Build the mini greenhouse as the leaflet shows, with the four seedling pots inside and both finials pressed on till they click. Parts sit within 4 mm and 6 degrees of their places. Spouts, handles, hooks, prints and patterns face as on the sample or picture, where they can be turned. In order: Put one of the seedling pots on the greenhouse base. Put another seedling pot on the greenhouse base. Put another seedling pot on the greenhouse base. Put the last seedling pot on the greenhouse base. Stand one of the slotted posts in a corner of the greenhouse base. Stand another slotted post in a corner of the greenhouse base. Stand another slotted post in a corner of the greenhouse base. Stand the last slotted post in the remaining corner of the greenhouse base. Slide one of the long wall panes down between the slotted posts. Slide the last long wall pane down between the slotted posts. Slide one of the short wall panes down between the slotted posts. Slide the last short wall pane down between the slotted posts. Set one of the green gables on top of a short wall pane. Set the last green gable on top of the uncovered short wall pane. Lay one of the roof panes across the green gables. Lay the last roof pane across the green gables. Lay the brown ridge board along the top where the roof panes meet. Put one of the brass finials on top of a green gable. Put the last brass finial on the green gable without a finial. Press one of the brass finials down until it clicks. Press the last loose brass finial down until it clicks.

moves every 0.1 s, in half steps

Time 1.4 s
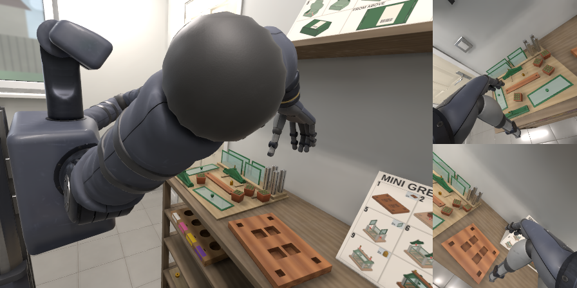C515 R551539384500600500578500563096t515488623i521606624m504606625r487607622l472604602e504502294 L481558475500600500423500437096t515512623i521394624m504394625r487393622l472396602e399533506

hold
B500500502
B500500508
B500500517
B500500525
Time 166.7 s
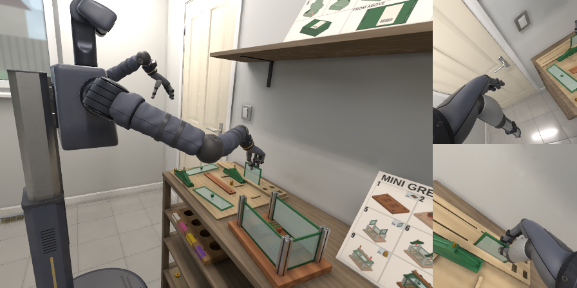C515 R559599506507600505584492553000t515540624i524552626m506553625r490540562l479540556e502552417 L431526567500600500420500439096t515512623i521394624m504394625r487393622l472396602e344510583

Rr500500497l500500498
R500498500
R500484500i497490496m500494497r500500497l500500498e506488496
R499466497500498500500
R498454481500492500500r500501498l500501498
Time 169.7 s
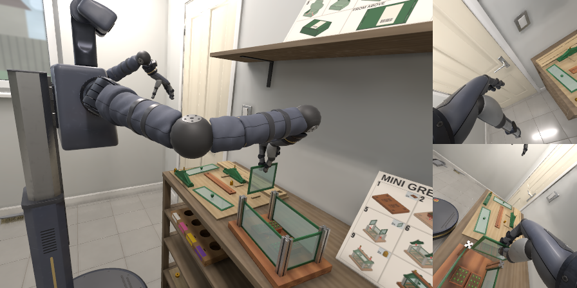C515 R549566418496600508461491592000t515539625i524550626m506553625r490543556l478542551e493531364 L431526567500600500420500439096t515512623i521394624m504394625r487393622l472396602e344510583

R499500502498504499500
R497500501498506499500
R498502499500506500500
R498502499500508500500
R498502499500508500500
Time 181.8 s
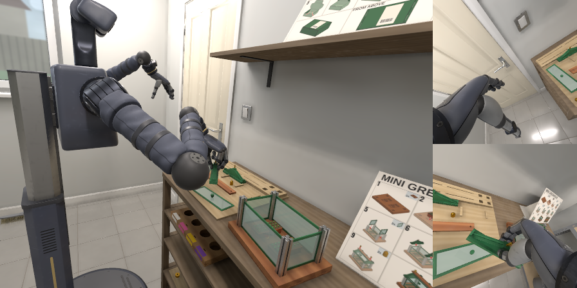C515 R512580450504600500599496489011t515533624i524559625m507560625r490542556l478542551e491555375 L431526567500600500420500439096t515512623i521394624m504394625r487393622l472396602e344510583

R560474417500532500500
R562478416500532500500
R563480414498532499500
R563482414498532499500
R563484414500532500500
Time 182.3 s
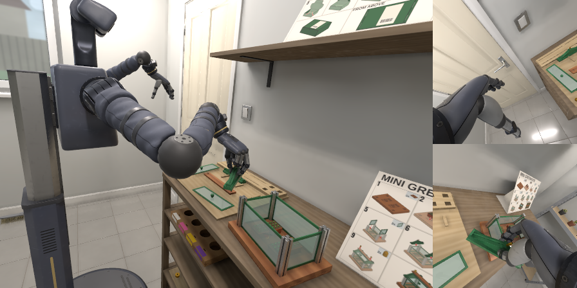C515 R529574426503600499591496459011t515533624i524559625m507560625r490542556l478542551e487540359 L431526567500600500420500439096t515512623i521394624m504394625r487393622l472396602e344510583

R563488414500532500500
R561490414500534500500t503517494m499492497r500501500
R562494412500534500500
R564498413498532499500
R563500414498532499500
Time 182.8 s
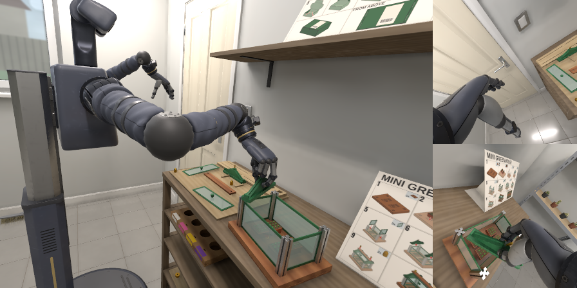C515 R546572402502600498574497433011t516533624i524559626m506559625r490543556l478542551e482528352 L431526567500600500420500439096t515512623i521394624m504394625r487393622l472396602e344510583

R563502414498534499500
R563506414501534498500
R563508414501532498500
R561510418498530499500
R554516426498528499500
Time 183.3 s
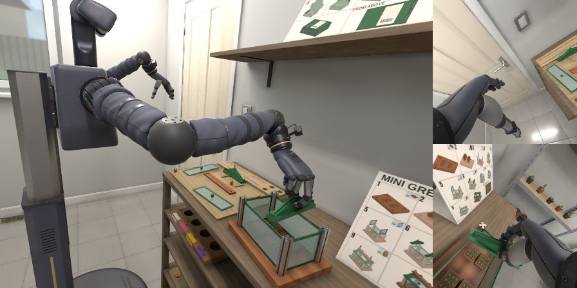C515 R564573378502600498550497414011t516533624i524559626m506559625r490543556l478542551e484532355 L431526567500600500420500439096t515512623i521394624m504394625r487393622l472396602e344510583

R540520446498522499500
R526520468498514499500
R510514487
hold
hold
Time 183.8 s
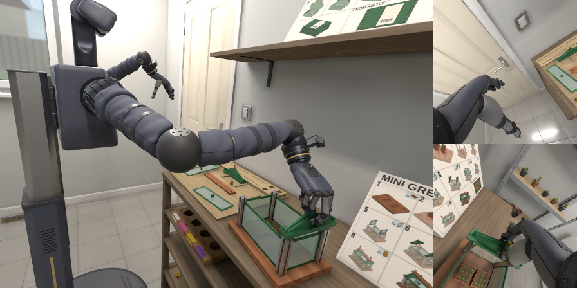C515 R570578370501600497540497408011t516533624i524559626m506559625r490543556l478542551e487537358 L431526567500600500420500439096t515512623i521394624m504394625r487393622l472396602e344510583

hold
hold
R500504500
R500508500
R499510502e502498501
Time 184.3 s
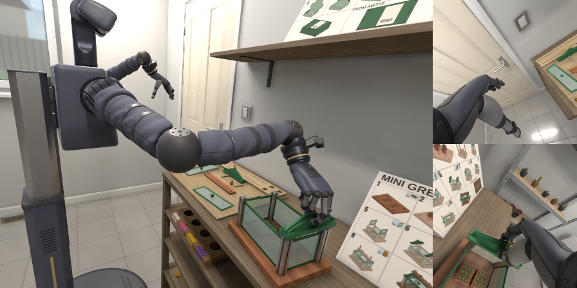C515 R570578370502600497540496408011t516533624i524559626m506559625r490543556l478542551e487537358 L431526567500600500420500439096t515512623i521394624m504394625r487393622l472396602e344510583

R499512502e502498501
R498510499
R498510499
R500510500
R499512502
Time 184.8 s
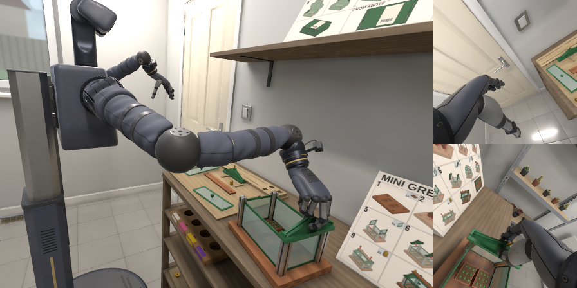C515 R570581370502600497540496408011t516533624i524559626m506559625r490543556l478542551e486537358 L431526567500600500420500439096t515512623i521394624m504394625r487393622l472396602e344510583

R497510501
R497506501
hold
R500504500
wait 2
R500500500
hold
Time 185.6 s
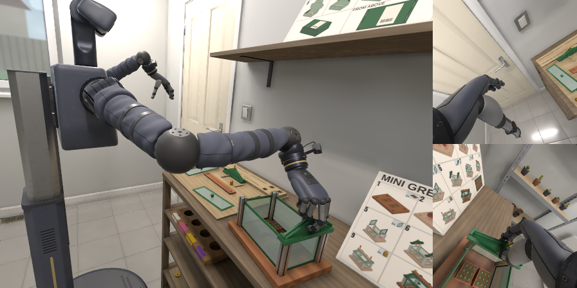C515 R570583370502600497540496408011t516533624i524559625m506559625r490543556l478542551e486537358 L431526567500600500420500439096t515512623i521394624m504394625r487393622l472396602e344510583

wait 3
R500500500
hold
hold
Rt501512497i499494498m500495498
Rt500503499i500498499m500498499
Rt500499500i500501500m500501500
Rt500498500i500502500m500502500
Rt500497500i500504500m500504500
Rt500496500i500505500m500505500
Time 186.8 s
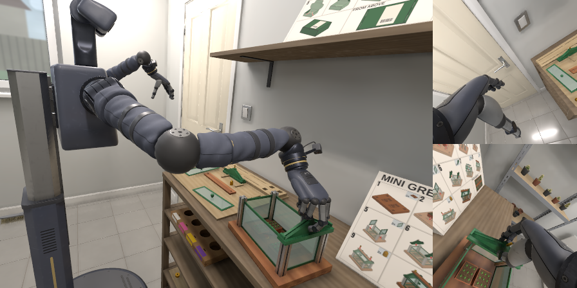C515 R570583370502600497540497408017t515530624i524562625m506562625r490543556l478542551e486537358 L431526567500600500420500439096t515512623i521394624m504394625r487393622l472396602e344510583

Rt500494500i500507500m500507500r500500503l500500503
Rt500496500m500505500r500497506l501498505
Rr500498504l501497505
Ri499501500r500498506l501498504
R500496500r500499505l500500503
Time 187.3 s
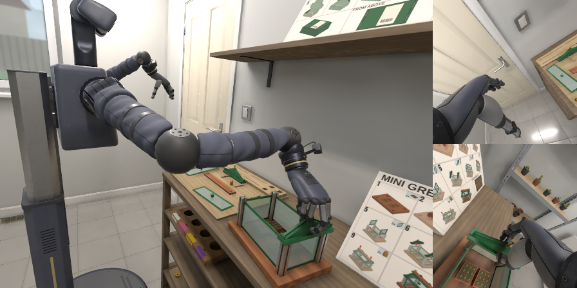C515 R570583370502600497540497408028t515526624i524568626m506568625r490541562l479539556e486537358 L431526567500600500420500439096t515512623i521394624m504394625r487393622l472396602e344510583

R500478500l500500503
R499458502
R499440508500498500500
R495434522500492500500
R490446550500484500500
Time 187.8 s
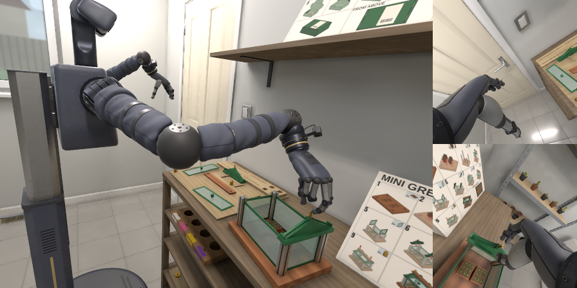C515 R569569374502600497544496410028t515525624i523568625m506568625r490540566l479539559e487535358 L431526567500600500420500439096t515512623i521394624m504394625r487393622l472396602e344510583

R485466577500476500500
R482488593500470500500
R478506602499466502500
R477516604499466502500
R480522603502466501500
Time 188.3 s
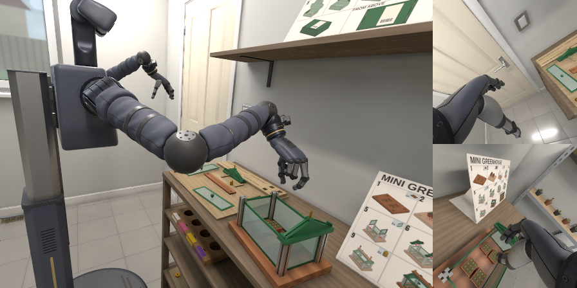C515 R563569400502600497568496427028t515525624i523568625m506568625r490540566l479539559e490539363 L431526567500600500420500439096t515512623i521394624m504394625r487393622l472396602e344510583

R480524603502466501500
R479524605500466500500e516524533
R479522605500466500500
R480522603502466501500
R478524602502466501500
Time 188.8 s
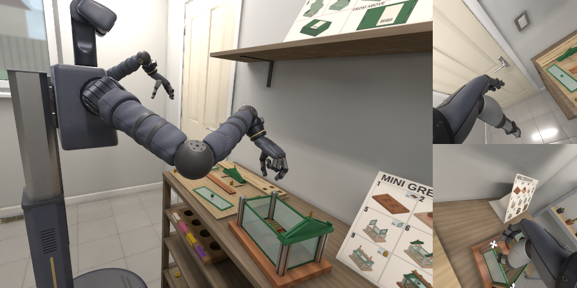C515 R558574426503600498587497450028t515525624i523568625m506568625r490540566l479539559e494547373 L431526567500600500420500439096t515512623i521394624m504394625r487393622l472396602e344510583

R478524602501466498500
R480524603501466498500
R480524603502466501500
R478524602502466501500
R480522603500466500500
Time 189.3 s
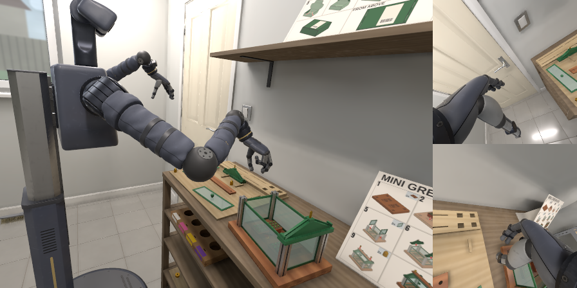C515 R552582458503600499599497484028t515525624i523568625m506568625r490540566l479539559e497555387 L431526567500600500420500439096t515512623i521394624m504394625r487393622l472396602e344510583

R480522603500466500500e509516557
R479522600500466500500e507512556
R479524600500466500500e505514557
R480524603503468499500e503514561
R480524603503468499500e500512562
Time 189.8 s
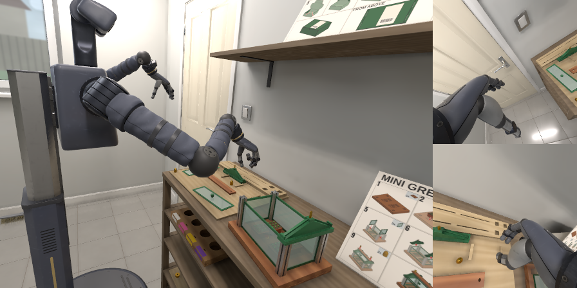C515 R546588486503600500599497516028t515525624i523568625m506568625r490540566l479539559e499559404 L431526567500600500420500439096t515512623i521394624m504394625r487393622l472396602e344510583

R478522602500466500500e500508564
R478522602500466500500e497506565
R478522602502466501500e494504566
R480526596502468501500e493502563
R483526587503472499500
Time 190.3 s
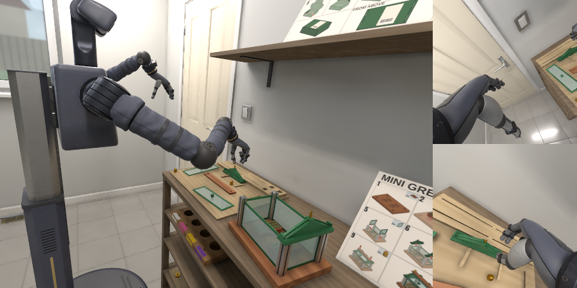C515 R541594512502600501590497544028t515525624i523568625m506568625r490540566l479539559e498560423 L431526567500600500420500439096t515512623i521394624m504394625r487393622l472396602e344510583

R487526562501480498500
R492524536500488500500
R497516512
hold
R501500498503500499500
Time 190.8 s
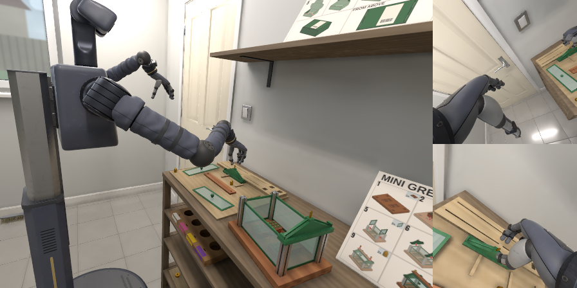C515 R539599521503600501585497553028t515525624i523568625m506568625r490540566l479539559e496561429 L431526567500600500420500439096t515512623i521394624m504394625r487393622l472396602e344510583

hold
hold
R498514499
R496530498
R498540499500498500500
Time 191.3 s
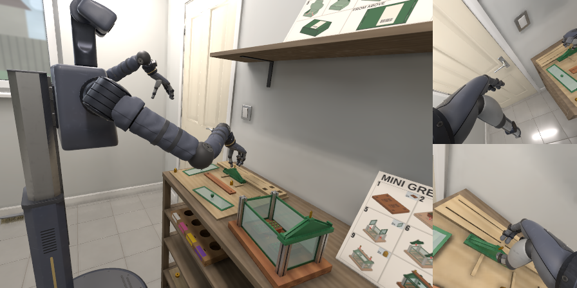C515 R538603521503600502585496553028t515525624i523568625m506568625r490540566l479539559e495563429 L431526567500600500420500439096t515512623i521394624m504394625r487393622l472396602e344510583

R500540500
R499538497
R500528500
R500516500
hold
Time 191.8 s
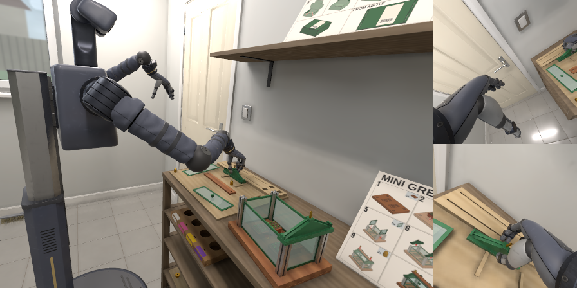C515 R538611521503600502584496554028t515525624i523568625m506568625r490540566l479539559e493566429 L431526567500600500420500439096t515512623i521394624m504394625r487393622l472396602e344510583

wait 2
Rt500505500i500495500m500495500
hold
Rt500505500i500495500m500495500
Rt500504500i500494500m500495500
Rt500504500i500495500m500495500
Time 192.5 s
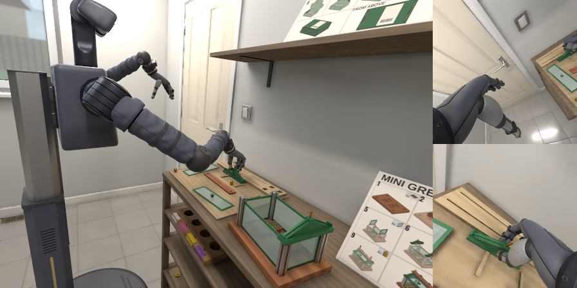C515 R538611521503600502584496554017t515531624i523563626m506563625r490540566l479539559e493566429 L431526567500600500420500439096t515512623i521394624m504394625r487393622l472396602e344510583

Rt500504500i500494500m500495500
Rt499500500i500499500m500497500
Rt500507498i500496499m500498499
Rt501514495i499494497m500495497r500500497l500500498
Rt502519493i499492496m499493496l501500497
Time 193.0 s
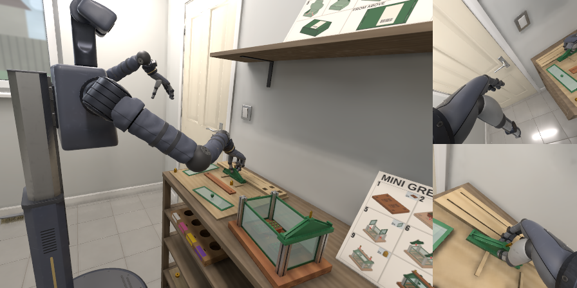C515 R538611521503600502584496554012t515532624i524559626m507560625r490540565l479539559e493566429 L431526567500600500420500439096t515512623i521394624m504394625r487393622l472396602e344510583

Rt502517494i498492497r500500497
Rt502517494i498491497m499492496r500500497l501501498
Rr500500497l501500498
Ri499490497m500492497l500500498
Rr500500497l500500498
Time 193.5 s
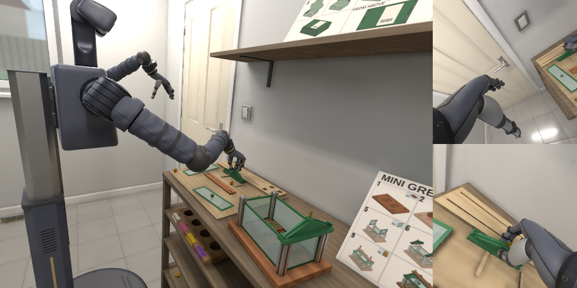C515 R538611521503600502584496554011t515534624i523560625m506559625r490540561l479540555e493566429 L431526567500600500420500439096t515512623i521394624m504394625r487393622l472396602e344510583

R500488500
R499468497r500501497l500501498
R502444486500496500500
R503422469500488500500
R505418445500478500500r499501499l500501499e531464437
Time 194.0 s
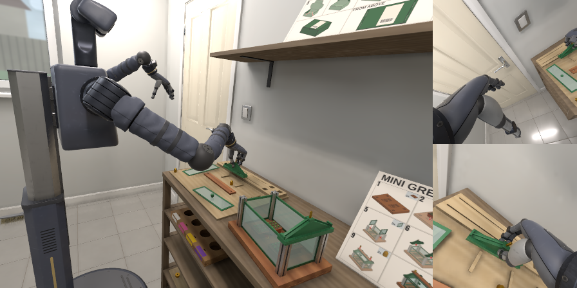C515 R539600518503600502582496557011t515533624i524559625m506560625r491541557l479541552e496563425 L431526567500600500420500439096t515512623i521394624m504394625r487393622l472396602e344510583

R508426425500470500500
R510442410499466502500
R511458404499462502500r500502499
R509470403500460500500
R509478403500462500500
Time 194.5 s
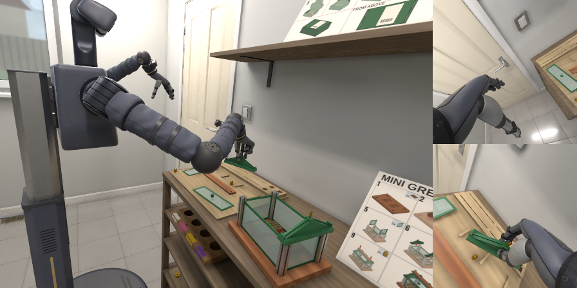C515 R541585494503600503559496580011t515533624i524559625m506560625r490542556l478542551e500554398 L431526567500600500420500439096t515512623i521394624m504394625r487393622l472396602e344510583

R509482403499462502500
R509484403499462502500
R511486404502462501500
R511488404501462503500
R511486404499462502500
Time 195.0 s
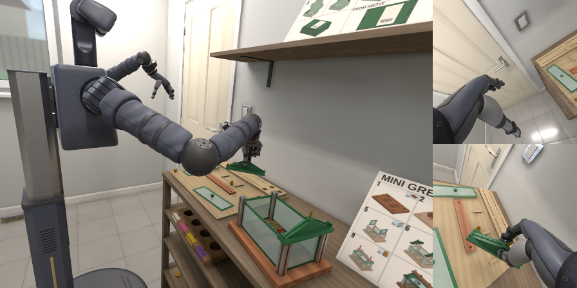C515 R544581467501600504527496596011t515533624i524559625m506560625r490543556l478542551e496546377 L431526567500600500420500439096t515512623i521394624m504394625r487393622l472396602e344510583

R510486406500462500500
R508488405500462500500
R509486403500462500500
R511486404499462502500
R510488406499462502500
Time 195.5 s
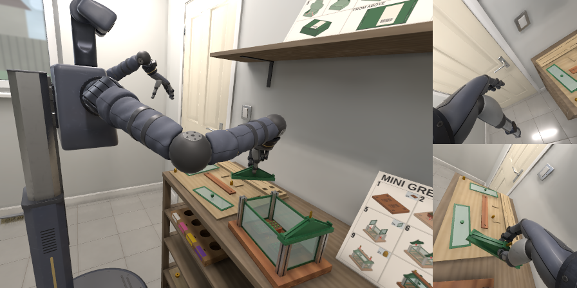C515 R546577441500600504492496600011t515533624i524559625m506560625r490543556l478542551e492540366 L431526567500600500420500439096t515512623i521394624m504394625r487393622l472396602e344510583

R509490407498462499500
R509490412498464499500
R507498426499470502500
R503510449499480502500
R502512472498488499500
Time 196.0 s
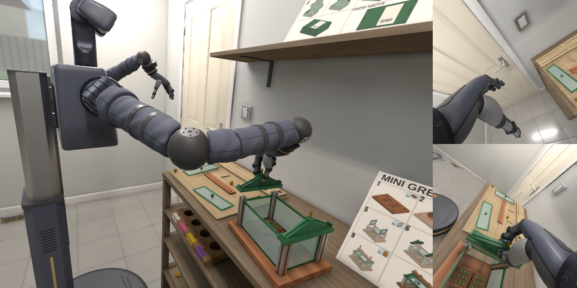C515 R548576420498600504463495593011t515533624i524559625m506560625r490543556l478542551e491538364 L431526567500600500420500439096t515512623i521394624m504394625r487393622l472396602e344510583

R502506490
hold
R499500502
hold
R498502499
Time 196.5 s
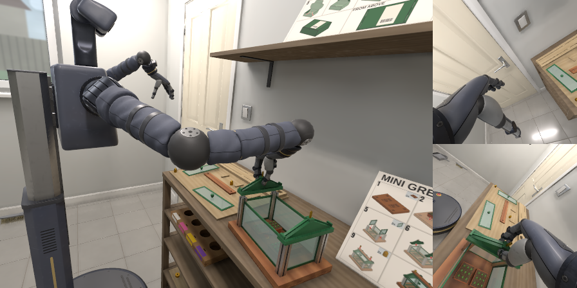C515 R549577418499600503461496592011t515533624i524559625m506560625r490543556l478542551e491538365 L431526567500600500420500439096t515512623i521394624m504394625r487393622l472396602e344510583

R498506499499500502500
R498510499501500503500t503516495m499491496l500500499
R498510499502502501500
R498508499
hold
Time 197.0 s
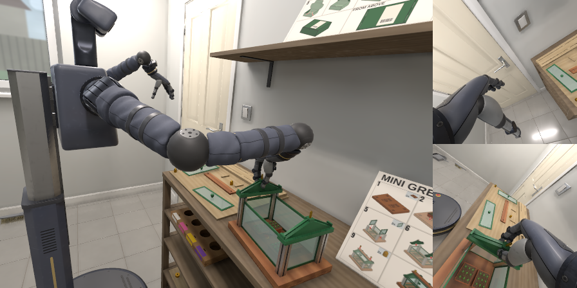C515 R548579418498600504462496592011t516533624i524559625m506559625r490543556l478542551e491538364 L431526567500600500420500439096t515512623i521394624m504394625r487393622l472396602e344510583

hold
hold
R502498501500498500500
R502498501500496500500
R499498502497496501500
R499498502497496501500
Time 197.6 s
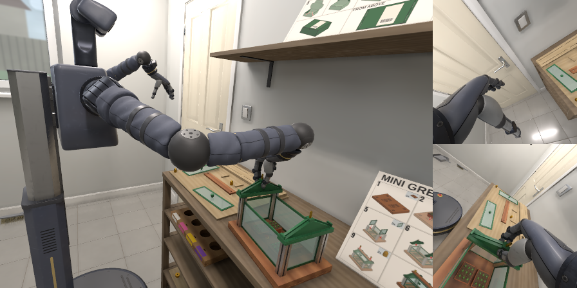C515 R548579418498600504461496592011t516533624i524559625m506559625r490543556l478542551e492539365 L431526567500600500420500439096t515512623i521394624m504394625r487393622l472396602e344510583

hold
R500500500500498500500
hold
hold
R500502500
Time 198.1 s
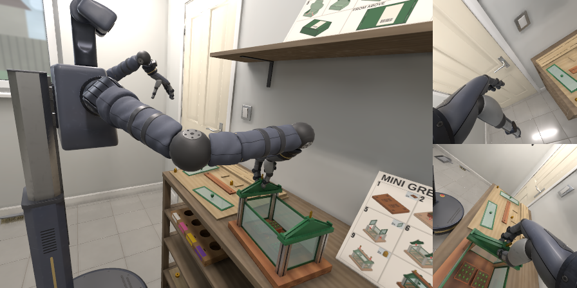C515 R548579418497600503459496591011t516533624i524559625m506559625r490543556l478542551e492539366 L431526567500600500420500439096t515512623i521394624m504394625r487393622l472396602e344510583

R500506500
R500510500e497496497
R500510500
R500508500
R500512500t501517494i498490496m500493496
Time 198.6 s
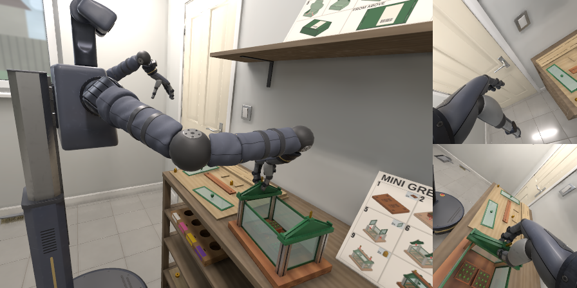C515 R548582418497600503459496591011t516533624i524559625m506559625r490543556l478541551e492539366 L431526567500600500420500439096t515512623i521394624m504394625r487393622l472396602e344510583

R500510500
R500506500
hold
R500500500
hold
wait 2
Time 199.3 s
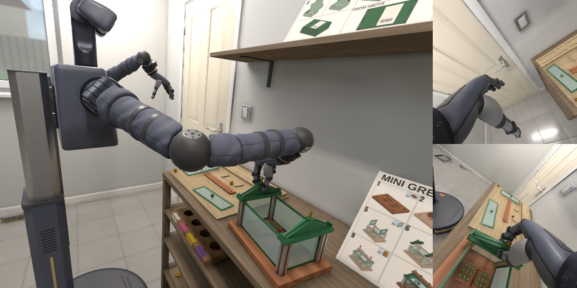C515 R548582418497600503459496591011t516533624i524559625m506559624r490543556l478542551e492539366 L431526567500600500420500439096t515512623i521394624m504394625r487393622l472396602e344510583

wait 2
Rt501516495i498491497m500493498
Rt501508498i499496499m500497499
Rt500499500i500501500m499500500
Rt500498500i500501500m500502500
Rt500497500i500503500m500503500
Rt500497500i500504500m500504500
Rt500495500i500506500m500505500r500499502l500499502
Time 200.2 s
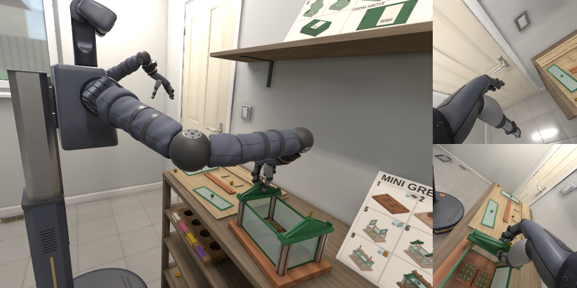C515 R548583418497600503459496591019t515529624i524563625m506563625r490543556l478541551e492539366 L431526567500600500420500439096t515512623i521394624m504394625r487393622l472396602e344510583

Rt500497500i500505500m500505500r500497504l500499503
Rr500498506l501498506
Rr500499504l500500504
Rl500500502
R500488500r500500502l500500502
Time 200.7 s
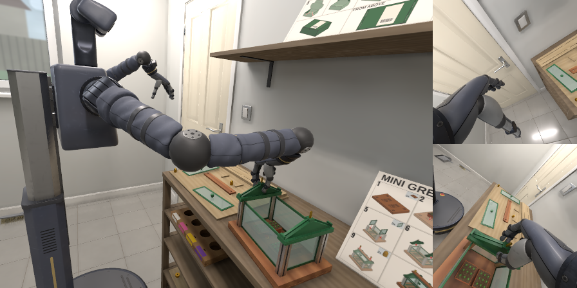C515 R548583418497600503459496591026t515526624i524567625m506567625r490541562l478540556e492539366 L431526567500600500420500439096t515512623i521394624m504394625r487393622l472396602e344510583

R500470500
R497448501500502500500r500500502
R494430504500504500500r500500502l501500502
R488432512500508500500r500500502
R478452523500516500500r500500502
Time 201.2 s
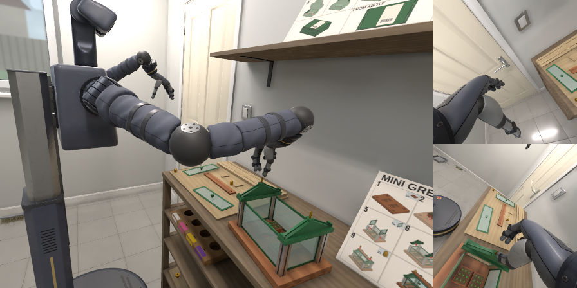C515 R547567420498600503463496593026t515526624i524567625m506567625r490541565l479540559e492535365 L431526567500600500420500439096t515512623i521394624m504394625r487393622l472396602e344510583

R469480534498524499500l500499501
R461504542498530499500
R457522546501532498500
R455534550501534498500
R454544552500536500500
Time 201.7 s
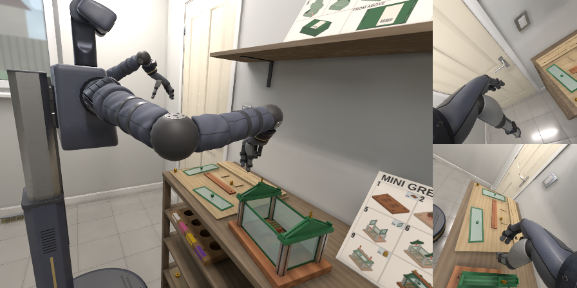C515 R536571433500600502492498600026t515526624i524567625m506567625r490540566l478539560e485529355 L431526567500600500420500439096t515512623i521394624m504394625r487393622l472396602e344510583

R454552552500536500500
R457558551500534500500
R457560551500534500500
R455560550501536498500
R455560550501536498500
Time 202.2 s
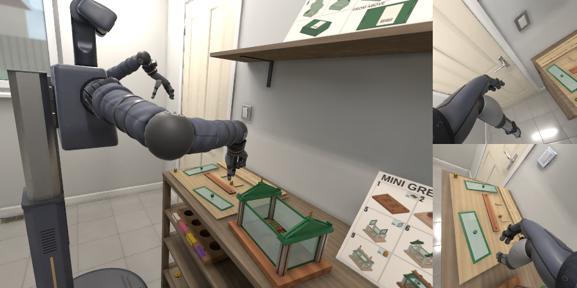C515 R523587447501600501525499597026t515526624i524567625m506567625r490540566l478539560e483528352 L431526567500600500420500439096t515512623i521394624m504394625r487393622l472396602e344510583

R454558552500534500500
R454558552500534500500
R458560549500534500500
R461558546500534500500e508568535
R468550536498528499500
